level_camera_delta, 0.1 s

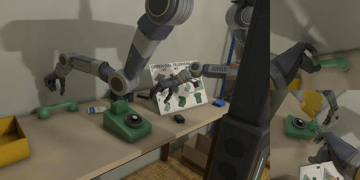R 146 366 890, -34 93 12, -92 -30 -23, 63, tips 14 7 125, 24 85 125, 6 86 126, -9 40 66, -21 39 59. L -390 354 905, -9 99 11, 85 14 -52, 50, tips 15 -14 124, 24 -79 125, 6 -79 125, -10 -40 66, -21 -39 60. Base. Camera 489, 2 34 94, 100 -5 0

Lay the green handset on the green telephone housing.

R500500500500500500501t500500500i500501500m500500500r500500500l501501500 L499506500499517502499t500500500i500500500m500500500r500500500l500500500 B500500500
